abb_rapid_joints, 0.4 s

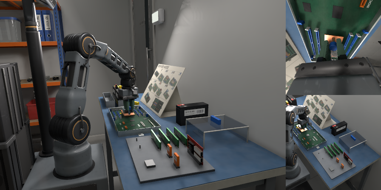R joints -46 10 110 0 60 -63, 340 289 65, 1 1 -100, -94 -33 -1, 21. Torso joints 402. Base. Camera 152 -783 362, 24 95 -21, 97 -25 -3
MoveAbsJ [-45.8,10.0,109.6,0.0,59.9,-63.3], vmax, fine, tool0;
g_MoveTo 20.7;
Set_torso [401.7];
Set_base [0.0,0.0,0.0];

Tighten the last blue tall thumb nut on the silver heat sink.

MoveAbsJ [-45.7,9.8,109.9,0.2,59.6,-14.2], vmax, fine, tool0;
g_MoveTo 12.5;
